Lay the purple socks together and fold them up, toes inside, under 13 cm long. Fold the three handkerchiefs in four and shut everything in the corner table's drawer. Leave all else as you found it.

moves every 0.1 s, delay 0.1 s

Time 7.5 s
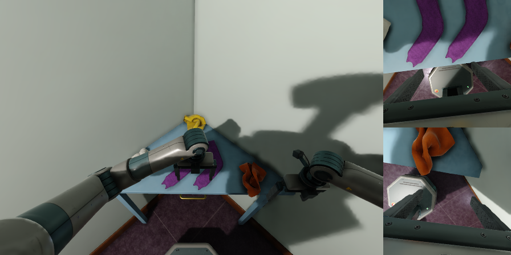C548 R595673311500600500600500499128e655596252 L503673333500600500600500499128e426633310 E500549

R492496511500506500500 L502504501500493500500e497492508
R489495516500510500488 L503507503500490500482e497490510
R484494523500513500500 L504509504500486500500e498490511
R481493529500516500480 L505511505500483500489e499490511
R478492534500518500500 L506513505500481500500e500491510
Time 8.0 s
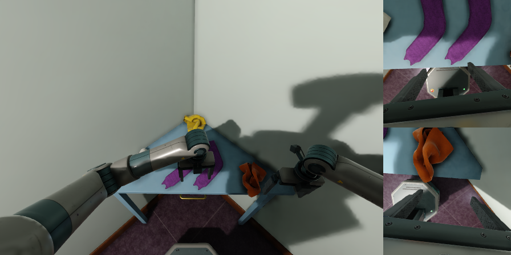C548 R591672317499600500599500486108e651603258 L505676334500600500599500513098e426630313 E500549

R476491537501520499492 L507514506501479500488e502491510
R473491540501522499500 L508516506500478499500e503492509
R471491543501524499493e466525545 L509516506500477499488e504493508
R469491545500524500500e469514550 L509516506500477499500e505493508
R469492546500524500492e473502554 L508516506501477500490e506493508
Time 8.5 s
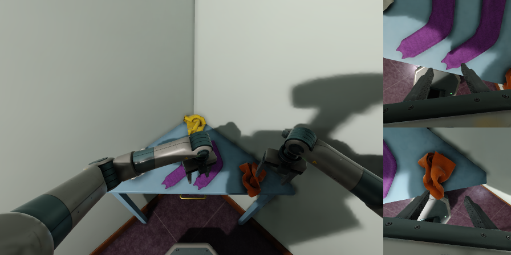C548 R581669333500600500590500457093e639614273 L508682337500600500591500542074e427627317 E500549

R468492545500524500500e476494555 L508515506501478500500
R468493544501523500495e475493552 L507513505501480500494
R469494542501522500500e475491549 L506511505500482500500e507500501
R469495540501520500495e472495544 L505510503500485499497e505495505
R468498539500519500500 L504508503500488499500e503494506
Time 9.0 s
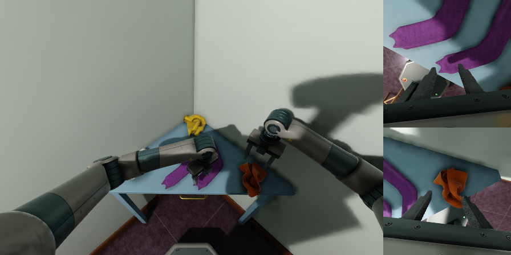C548 R570667351500600500573499432075e630612293 L511687339500600500577500564055e430626317 E500549

R466502539500518500495 L502505502500492500500
R463508540501518500500 L501502501500495500500
R460513541501518500496
R457519542501518500500
R455522544501518500496
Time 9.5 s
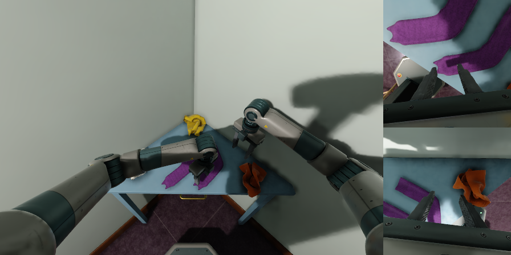C548 R556670367500600499554499416066e613615306 L512689340500600500571500570055e430626318 E500549

R454525543501518500500
R454526543501518500496
R456526540501517500500
R459526537501515500500e441504522
R464523532502513499500
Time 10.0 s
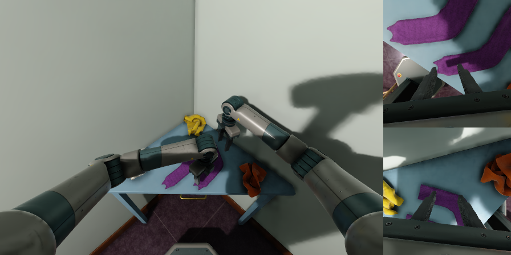C548 R539681384500600499533499406058e591617317 L512689340500600500572500570055e431626318 E500549

R468521527502511500497
R476516521502508500500
R483511515501506500500
hold
R495502503
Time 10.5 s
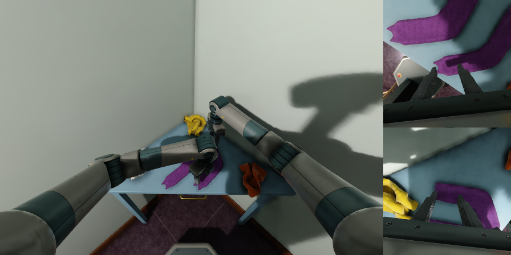C548 R530687392500600499522499402055e578617322 L512689340500600500572500570055e431626318 E500549

hold
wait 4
L499499498
R500498498
hold
hold
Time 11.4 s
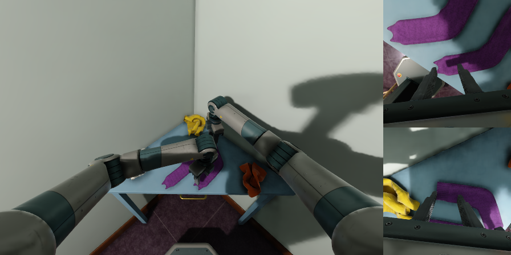C548 R530688392500600500522500402055e577617322 L512689339500600500572500570055e431626318 E500549

hold
R499501498 L500501499
R500504498 L500503500
R500509498 L501508500
R501513498 L502511501
R501516497 L502514501
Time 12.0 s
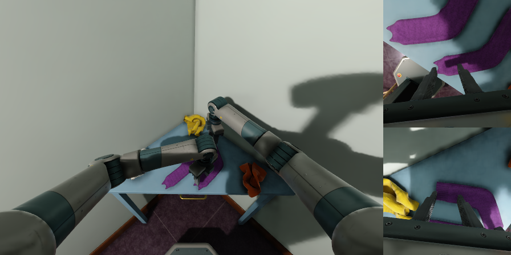C548 R530689392500600500521500402055e577618321 L512690340500600500572501570055e431626317 E500549

R501518497 L502516502
R501518497 L502516502
R501517497 L502516502
R500514497 L502513501
R500510498 L501509500
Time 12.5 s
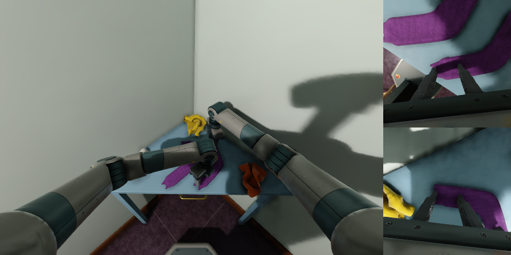C548 R530696391500600499522499402055e576620320 L513697340500600500572501570055e433627316 E500549

R500506498 L500505500
hold
hold
hold
R500500499500500500497 L500501499500500500497
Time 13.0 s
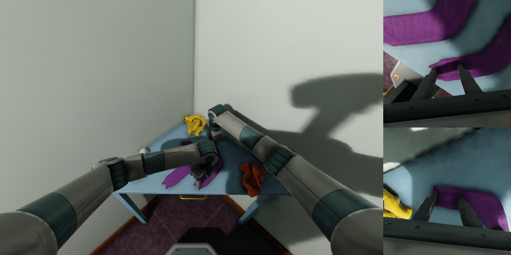C548 R530699392500600500522500402055e576620320 L514698341500600500572500570054e433628316 E500549

hold
hold
hold
R500500499500500500492 L499501499500500500493
hold
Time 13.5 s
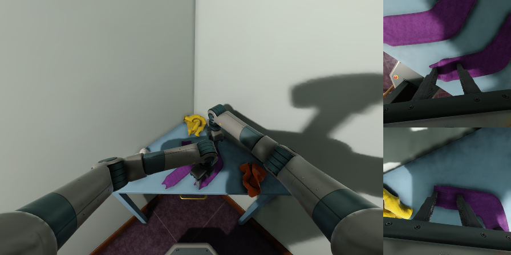C548 R530699392500600500522500402044e576620320 L514698341500600500571500570045e433628316 E500549

R500500499500500500490 L499501499500500500490
R500500499500500500490 L499501498500500500490
R500500499500500500503
hold
hold
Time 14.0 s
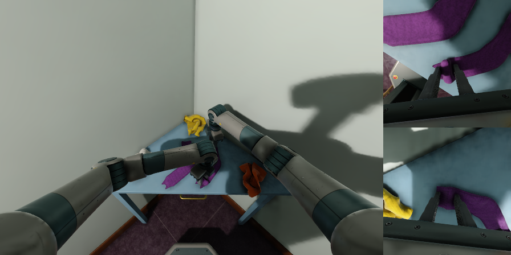C548 R530699392500600500522500402038e576620320 L514698341501600500571499570035e433628316 E500549

R500500499500500500490 L498501498500500501490
L498501498500500501490
hold
R500500499500500500497
hold
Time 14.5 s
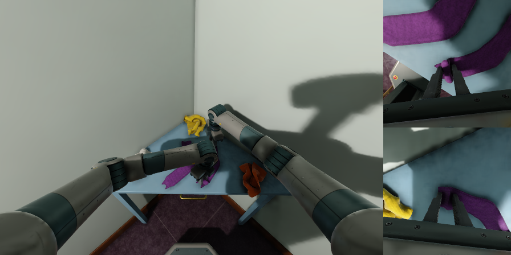C548 R530699392500600500522500402025e576620320 L514698341500600501571499570025e433628316 E500549

hold
R500500499500500500490 L499501498499500500490
R500500499500500500490 L499501498499500500490
hold
hold
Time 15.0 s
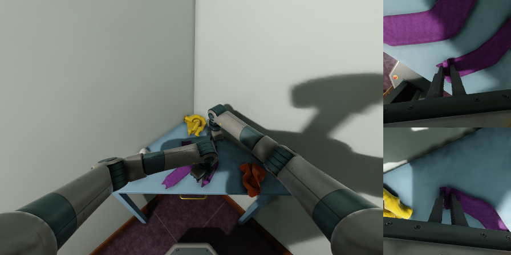C548 R530698391500600500522500402016e576620320 L514698341501600500571499570016e433628316 E500549

R500500499500500500492 L498501498500500501492
hold
hold
hold
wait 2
L499501498499500500495
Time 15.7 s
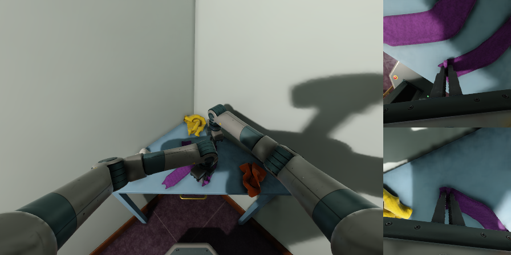C548 R530698391500600499522500402008e576620320 L514698341500600501571499570007e433628316 E500549

hold
hold
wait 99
R499495500 L498495498
R498488499 L497489498
R497479499 L495480499
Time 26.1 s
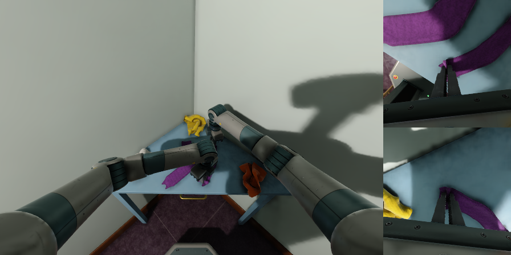C548 R530698391500600499522500402007e576620320 L514698341500600500571500570004e432627316 E500549

R496472499500500499495e500494504 L495472499
R495471499 L493471499
R493475499 L492475499e494494505
R490483499500501500500 L489484499
R486491499 L485492500
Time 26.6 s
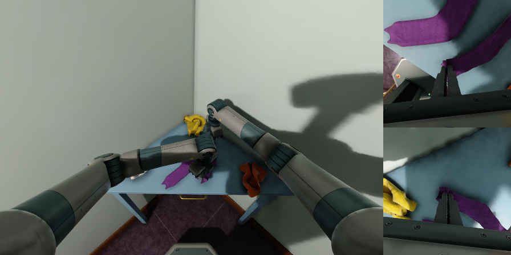C548 R528688391500600499522499402002e577618322 L511688341500600500571500570004e429625319 E500549

R481496499 L479497500500501500500
R476498499501501500500 L473499500500502500500
R472498499501502500500 L468499499
R468499499 L464499499500502500500
R466499499500502500500 L462499499500502500500
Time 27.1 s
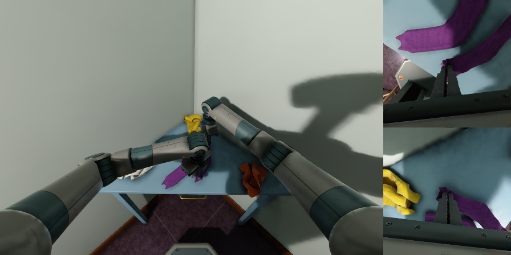C548 R520687391500600500520500402002e570618323 L503688341500600500573499569004e420624318 E500549

R466499499500502500500 L462499500500502500500
R467498500500502500500 L463499500500502501500e469496493
R469498499501502500500 L466499500499502501500
R474499499 L471499499
R479500498501501500500 L477500499
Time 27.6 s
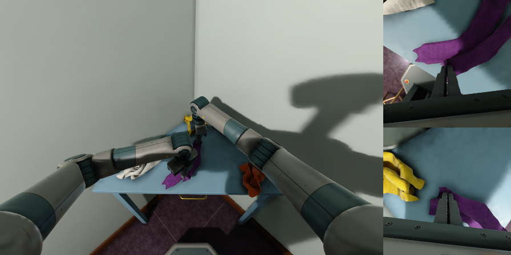C548 R508687391500600499517499401002e560616325 L489687342500600500574500567004e407622315 E500549

R485503499500501500500 L484503499500501500500
R489506499499501500500 L488507499501501499500
R493512499498500500500e479498500 L492513500
R494516498497500500500 L494517500502500498500
R495517498497500499500 L495518500503500498500
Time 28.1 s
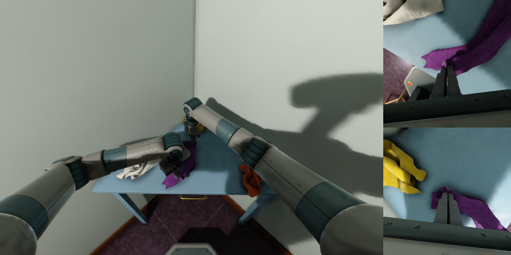C548 R502690391500600498516498401002e553615325 L483690342501600501575499566004e402622313 E500549

R495515497497500499500 L496515500503500497500
R494510496496500499500 L496511501504500496500
R493506494495500499500 L496507502504500496500
R491503492494500499500 L496504504504500495500
R491502490494500499500 L496502506504500495500
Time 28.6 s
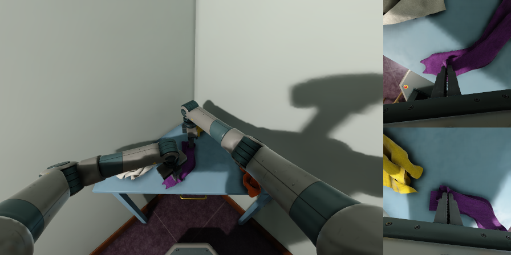C548 R500695390501600492516492402002e546613326 L481696343505600505575493566004e398623309 E500549

R490502488494500499500 L497501506504500495500
R491501488494500499500 L497501507505500495500
R492500489495500499500 L498500505504500496500
R495499491496500499500 L499500504503500497500
L499499502502500498500
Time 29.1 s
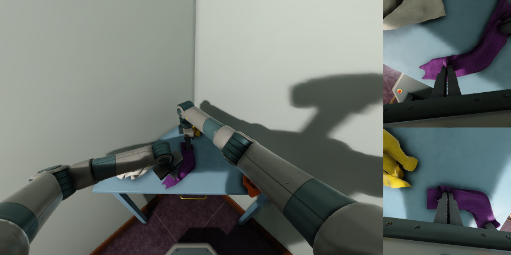C548 R496696387503599484516484403002e538609327 L480696346512599510574484565004e394623306 E500549

hold
hold
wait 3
L502499499
R502498497
hold
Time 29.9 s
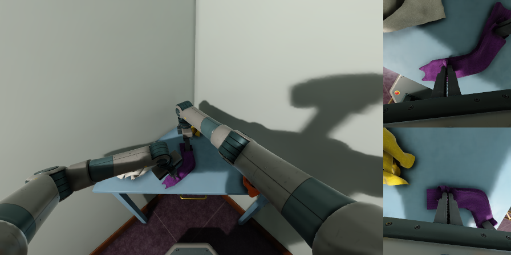C548 R495697386503598483516483403002e537609327 L479696346513598511574483565004e393623305 E500549

L502499499
hold
hold
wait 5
R499499499502499501500 L500500499499500502500
R496500499504498501500 L500500499497500503510
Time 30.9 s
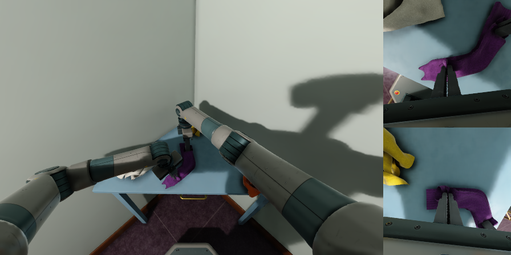C548 R495696386503599483516483403002e538609327 L480696346513599511574483565004e393623306 E500549

R494500499506497501500 L500500498496500505504
R493500499507497502510 L499500497495500506510
R494499500507498502505 L498501496495500506500
R495500500507499502509 L497501496496500505515
R497500502506499501500 L496500495496500504500
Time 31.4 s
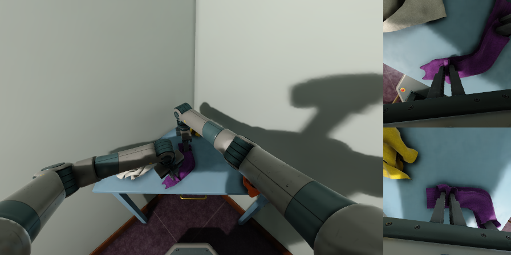C548 R493697386502600492519492402020e543614325 L479697345506600505575492566027e397623309 E500549

R498499505505500501517 L495499494497500504514
R499499507504500501500 L494499494497500503500
R499499508504500501514 L494499493498500503512
R500499508 L494499493498500502500
R500499507503500501506 L495499493498500502505
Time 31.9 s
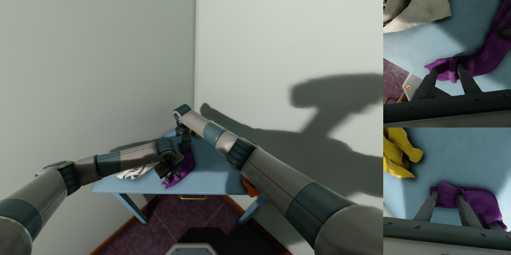C548 R492697389501600498519498402051e544615324 L477697343502600502575497566053e398622310 E500549

R500499506 L495499494
R500498504 L496499495499500502500
R500493502 L497494496
R501487500501500500500 L498488497
R501479499 L499479497
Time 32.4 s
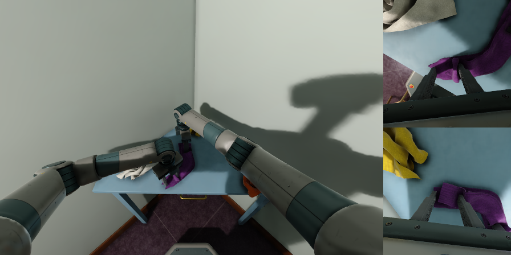C548 R492696391500600499519499402057e544614325 L475696342500600500575500566058e397622310 E500549

R501473499 L499474497
R501473499 L500473498e497494505
R501476499 L500477498
R501484498 L500484499
hold
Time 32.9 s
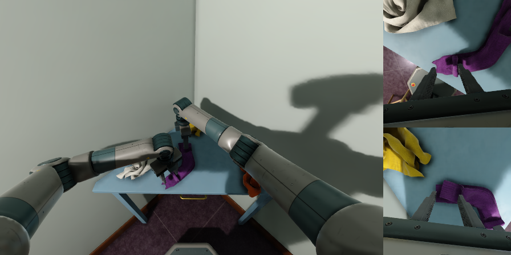C548 R491687391500600500519500402057e547613327 L474687341500600500575500566058e395619311 E500549

hold
hold
R501499499
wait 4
R501499500
hold
hold
hold
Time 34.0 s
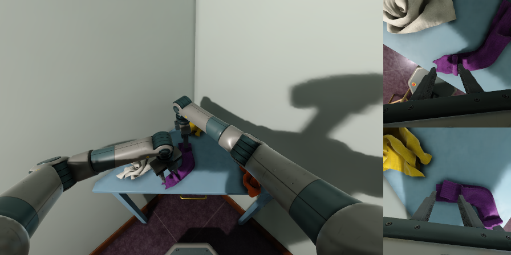C548 R492686391500600500519500402057e547612327 L474686341500600500575500566058e395619311 E500549

R505497498 L502499499500500500497
R512495498e507503498 L502499500500500500491
R523492497 L503499501
R533490497 L504499501500500500493
R543487496 L504499502
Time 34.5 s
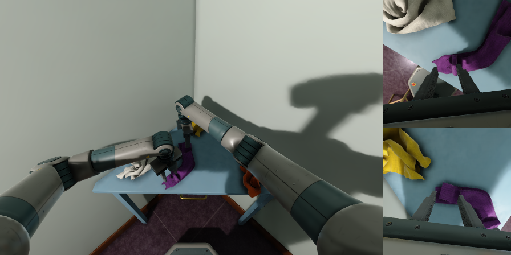C548 R497685391500600500519500402057e552614326 L475686342500600500575500566042e396619312 E500549

R550485495 L505499502
R555483495 L505499503
R557483494e549504494 L506499503
R556483493e546503493 L506500503
R552485492 L506500504500500500497
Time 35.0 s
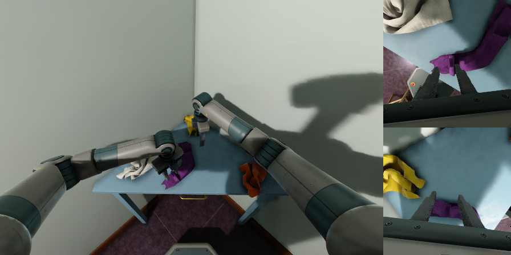C548 R517679389500600500519500402057e571617324 L476686343500600500575500566042e397619313 E500549

R548486490e546494495 L507502505
R546487486e547492494 L508503506
R546488479 L508504506
R546488472 L507505505
R547489465 L505506504
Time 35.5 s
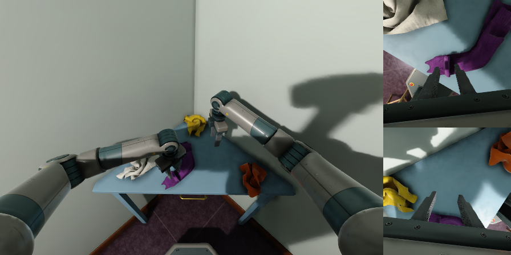C548 R537674382500600501519501402057e591616319 L479688346500600500575500566039e400620314 E500549

R547488459e558494477 L504508502
R547489454e560492474 L503511501
R546489451 L502513501
R544490449 L502514501
R541490449 L502514501
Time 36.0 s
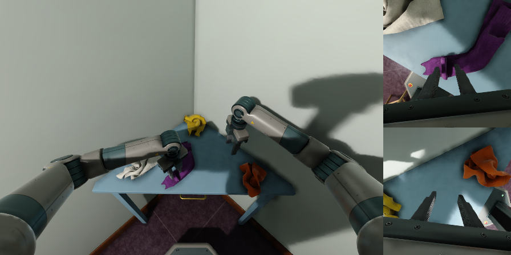C548 R553670366500600501519501402057e613614308 L480692347500600500575500566039e402621314 E500549

R538490451 L502514501
R534492454 L502513501
R530493459 L501511501
R525494465 L501508501500500500504
R519495472 L500504500
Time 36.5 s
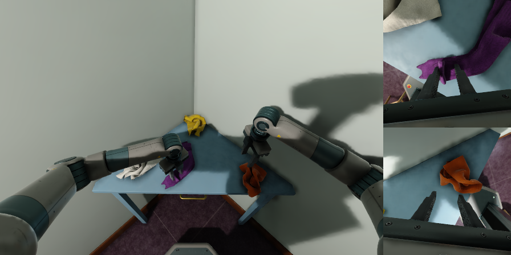C548 R566667349500600501519501402057e629610294 L481697348500600500575500566043e404622314 E500549

R513496480 L499502499501500500509
R507498488 L497500498
R503498494 L496500496500500500512
L494500495500500500500
L494500494500500500512
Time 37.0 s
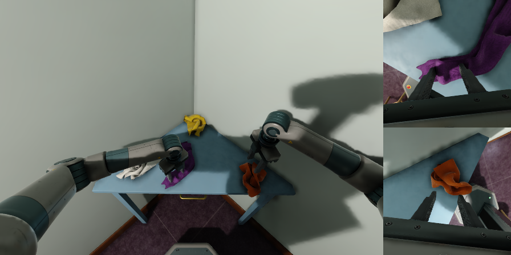C548 R569666344500600500519500402057e634609290 L480698347500600500575500566064e403623313 E500549

L493500494
L493500493500500500509
R499499499 L492500493
L493500494500500500503
L494500494
